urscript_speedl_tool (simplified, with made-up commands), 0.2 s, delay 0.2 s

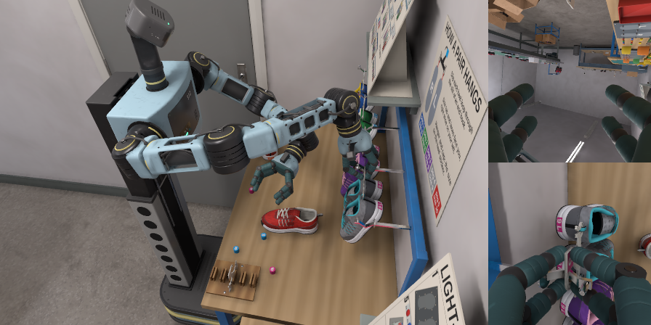R 250 703 691, 31 94 -17, -91 34 23, 1, tips 19 -9 132, 19 8 130, -19 8 130, -19 -9 131. L -22 778 712, -62 27 -73, 77 9 -63, 68, tips 18 42 131, 19 -42 131, -19 -42 131, -19 42 131. Base. Camera 1835, -8 67 73, 99 12 0

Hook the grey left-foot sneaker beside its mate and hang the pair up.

right: speedl(in_tool([-0.002, 0.001, -0.001, 0.00, 0.00, 0.00]), a=5)
right: rq_move(222)
right: set_thumb([-0.005, -0.006, -0.002])
right: set_index([0.000, -0.009, 0.005])
right: set_middle([0.000, -0.004, 0.005])
right: set_ring([0.000, -0.006, 0.004])
left: speedl(in_tool([0.000, -0.001, -0.001, 0.00, 0.00, 0.00]), a=5)
left: rq_move(99)
left: set_thumb([0.000, 0.000, 0.000])
left: set_index([0.000, 0.000, 0.000])
left: set_middle([0.000, 0.000, 0.000])
left: set_ring([0.000, 0.000, 0.000])
set_base([0.000, 0.000, 0.00])
